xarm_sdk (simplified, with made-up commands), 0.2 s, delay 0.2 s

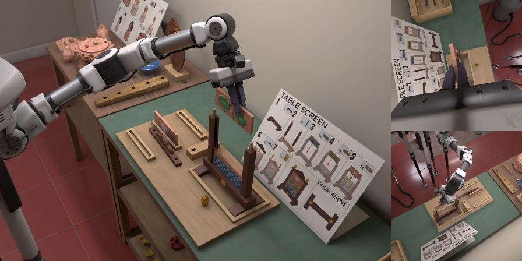R 631 -534 365, -20 -44 -88, -91 41 0, 8. Base. Camera -207 -950 1043, 64 43 -63, 56 -83 0
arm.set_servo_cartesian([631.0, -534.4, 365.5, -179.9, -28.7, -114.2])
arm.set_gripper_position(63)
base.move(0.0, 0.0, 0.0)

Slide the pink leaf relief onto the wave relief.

arm.set_servo_cartesian([631.1, -533.4, 325.7, -180.0, -28.6, -114.2])
arm.set_gripper_position(1)
